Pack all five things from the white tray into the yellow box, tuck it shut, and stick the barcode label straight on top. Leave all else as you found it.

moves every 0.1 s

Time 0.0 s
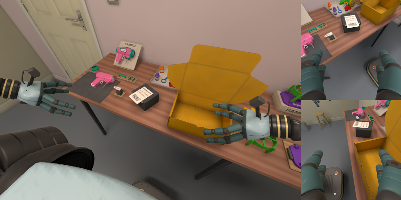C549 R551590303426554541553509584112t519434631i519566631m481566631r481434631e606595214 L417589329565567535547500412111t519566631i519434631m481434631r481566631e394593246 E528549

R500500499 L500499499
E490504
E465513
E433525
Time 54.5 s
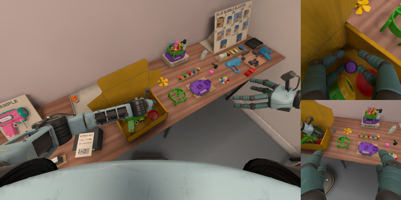C560 R593602318451564559577500564112t519434631i519566631m481566631r481434631e604593215 L494662339518581556596500471027t519523631i519479630m481478631r481522631e416602277 E500560

Lm500499500r500502500
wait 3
L498499499
hold
L498500500
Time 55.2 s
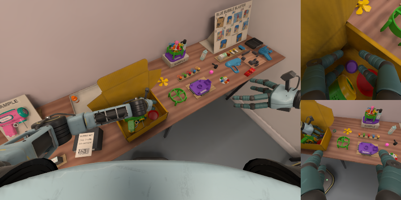C560 R593602318451564559577500564112t519434631i519566631m481566631r481434631e604593215 L493662339518581556596500471030t519524631i519477631m481477631r481524631e415601277 E500560

hold
hold
L499499499
L499498498
L497491497
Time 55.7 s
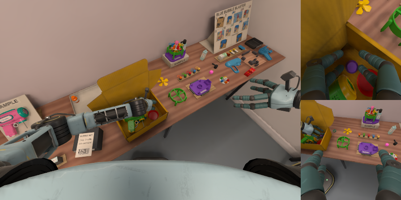C560 R593602317451564559577500564112t519434631i519566631m481566631r481434631e604593215 L493662339518581556596500471030t519524631i519477631m481477631r481524631e415601277 E500560

L494483494500501500500
L486476488499503501500
L478473480499505501500t500503500i500497500m500497500r500503500
L469474472498507501500e459482489
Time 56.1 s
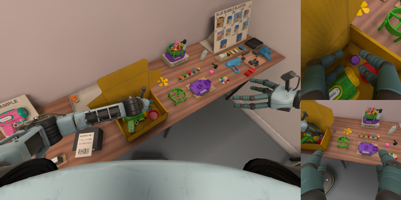C560 R593602317450564559577500564112t519434631i519566631m481566631r481434631e604593215 L488654334519582555594500467033t519525631i519476631m481476631r481525631e409599276 E500560

L463477466498508501500m500497500e454478484
L459480462497509501500e451473479
L456484459497510501500e451469474
L454487457497510501500
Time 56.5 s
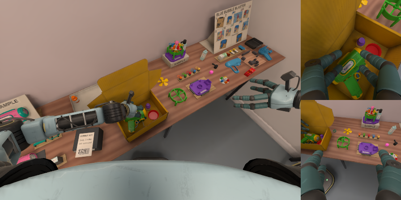C560 R593602318450564559577500564112t519434631i519566631m481566631r481434631e604593215 L474647321524583550590500456036t519527631i519474631m481474631r481527631e392590269 E500560

L452489456497509502500
L451491457497508502500
L449494458497508502500
L447496461496507502500
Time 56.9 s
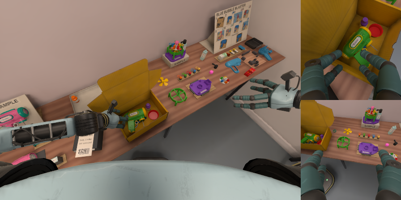C560 R593602318450564559577500564112t519434631i519566631m481566631r481434631e605593215 L457644307527585545585500448036t519527631i519474631m481474631r481527631e377575256 E500560

L444497465496506502500
L441498473
L438499482498501501500
L437498495498499501500
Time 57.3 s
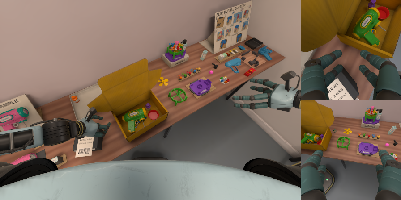C560 R593602318451564559577500564112t519434631i519566631m481566631r481434631e605593215 L436643298528587541583500444036t519527631i519474631m481474631r481527631e370553242 E500560

L437498507498497501500
L440497521499495501500
L444496531500493500500
L449495540502491500500
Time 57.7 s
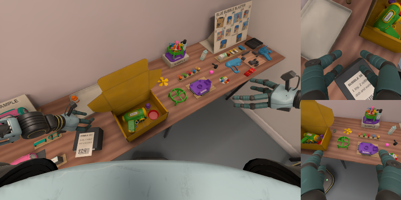C560 R593602318451564559577500564112t519434631i519566631m481566631r481434631e605593215 L415642305525588541586499449036t519527631i519474631m481474631r481527631e370542237 E500560

L453496544503490499500
L455498546503490499500
L456499547504490499500
L457501547505491498500
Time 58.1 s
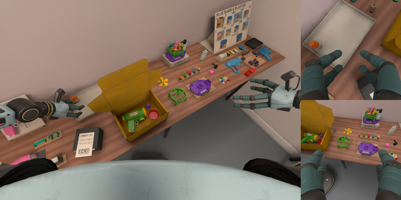C560 R593602318451564559577500564112t519434631i519566631m481566631r481434631e605593215 L399642322521586547592500460036t519527631i519474631m481474631r481527631e370544240 E500560

L457502547507491498500
L456504547508491497500
L456505546509491497500
L458508543510492497500
